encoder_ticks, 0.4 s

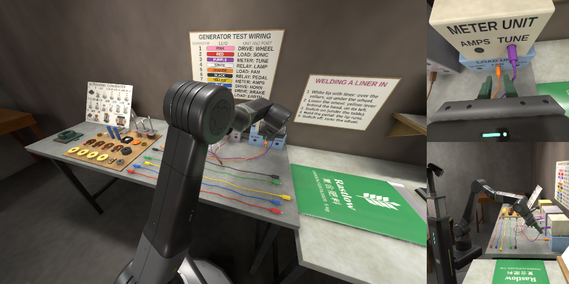R joints 80 36 62 17 47 -28, 161 -682 103, 31 -53 -79, -86 -50 0, 26. Torso joints 240. Base. Head -42 34. Camera -105 -62 500, 61 -55 -57, -67 -74 0
2963,2456,2754,2246,2583,1724,26,240,0,0,2048,1566,2440

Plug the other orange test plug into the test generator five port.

2964,2380,2759,2256,2663,1702,26,240,0,0,2048,1567,2440
